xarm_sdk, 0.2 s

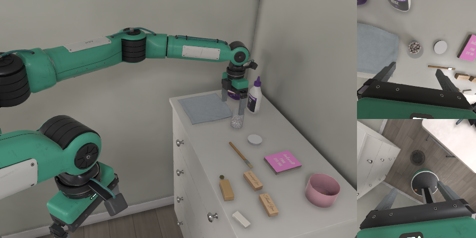R 493 92 1222, 0 0 -100, 0 -100 0, 110. L 521 813 1073, 6 -8 -99, 79 -61 10, 110. Camera 784 -104 1715, -38 70 -61, 88 48 0
right.set_servo_cartesian([493.1, 92.3, 1221.8, 179.9, 0.1, 0.0])
right.set_gripper_position(850)
left.set_servo_cartesian([520.6, 813.4, 1073.5, 174.5, 1.9, 52.2])
left.set_gripper_position(850)

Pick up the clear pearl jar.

right.set_servo_cartesian([493.0, 92.3, 1222.3, 180.0, 0.0, 0.0])
left.set_servo_cartesian([527.0, 829.1, 1068.8, 178.2, 0.3, 54.3])
